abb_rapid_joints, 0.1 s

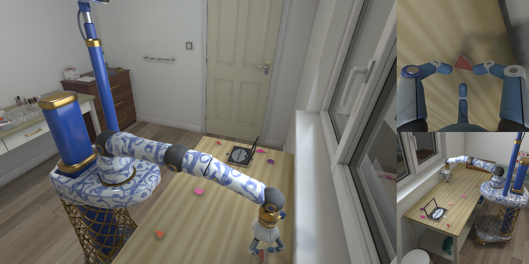R joints 8 77 16 32 -16 71 64, 716 -42 49, 2 1 -100, 45 -89 0, 41, tips 0 -30 133, 24 14 132, -24 14 132. Torso joints 547. Base. Camera 673 -557 809, -32 80 -50, 93 36 0
MoveAbsJ [8.4,77.1,16.5,32.5,-16.3,70.7,64.0], vmax, fine, tool0;
g_MoveTo 41.5;
Set_thumb [0.0,-29.8,132.5];
Set_index [24.3,14.4,132.2];
Set_middle [-24.3,14.4,132.2];
Set_torso [547.2];
Set_base [0.0,0.0,0.0];

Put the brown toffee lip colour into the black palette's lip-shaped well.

MoveAbsJ [8.2,77.2,16.2,32.6,-16.5,70.4,64.2], vmax, fine, tool0;
g_MoveTo 43.9;
Set_thumb [0.0,-30.3,132.6];
Set_index [25.5,15.4,132.8];
Set_middle [-25.5,15.4,132.8];
Set_base [0.0,0.1,0.0];
